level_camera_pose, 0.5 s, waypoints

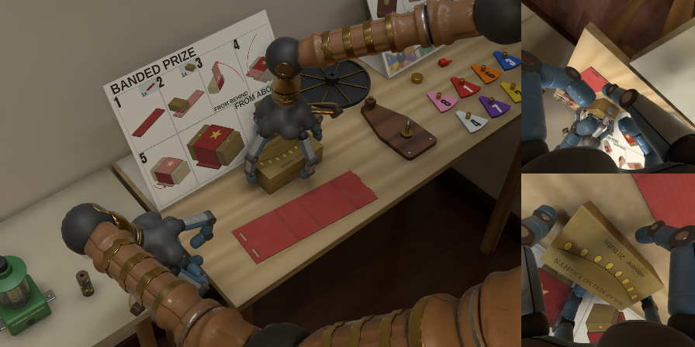R 36 1118 1059, 0 100 0, -77 0 -64, 178, tips 0 -101 179, 65 0 179, 0 97 179, -65 0 179. L -142 1071 743, 52 79 33, -66 62 -43, 15, tips 0 0 179, 34 0 132, 0 -35 132, -34 0 132. Camera 1157, -1 74 67, 100 2 0
R509779515500600500423500436178t500500500i500500500m500500500r500500500 L464768436552579533434562457015t500500500i500500500m500500500r500500500

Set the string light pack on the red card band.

R509779515500600500423500436142t500517500i484500500m500487501r516500500 Lt500499500m500500501
